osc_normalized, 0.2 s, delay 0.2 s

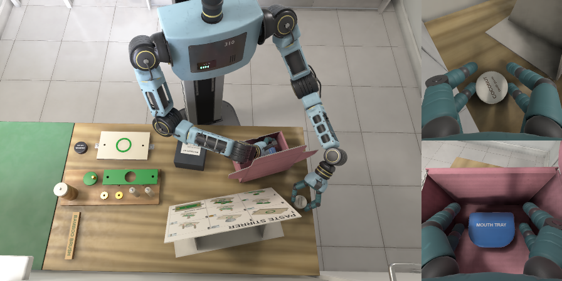R 419 160 33, 1 73 -68, 100 -2 0, 91, tips 19 -54 131, 19 54 131, -19 53 132, -19 -54 131. L 636 184 31, 48 -65 -59, -81 -59 0, 40, tips 19 28 131, 19 -28 131, -19 -31 131, -19 31 131. Base. Camera 716 -211 1136, -36 12 -93, 30 96 0

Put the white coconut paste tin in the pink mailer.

[-0.011, -0.040, 0.235, -0.002, 0.002, -0.014, -0.19, 0.000, 0.055, 0.000, 0.000, -0.044, 0.000, 0.000, -0.050, 0.000, 0.000, 0.044, 0.000, -0.057, 0.167, 0.101, -0.043, -0.038, 0.013, 0.27, 0.000, 0.000, 0.000, 0.000, 0.000, 0.000, 0.000, 0.006, 0.000, 0.000, -0.007, -0.001, 0.000, 0.000, 0.000]
